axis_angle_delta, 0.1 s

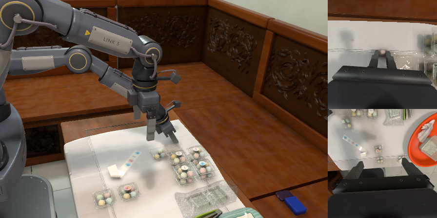R 514 -237 295, 0 0 -100, 0 -100 0, 110. L 754 39 17, 50 -3 -87, -5 -100 0, 20. Camera 257 -966 774, 35 80 -48, 93 -37 6

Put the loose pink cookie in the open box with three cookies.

right position: 0.0 0.0 0.0; rotation: -0.50 -0.87 0.02 0.1
left position: 0.0 0.0 0.0; gripper: 2.0
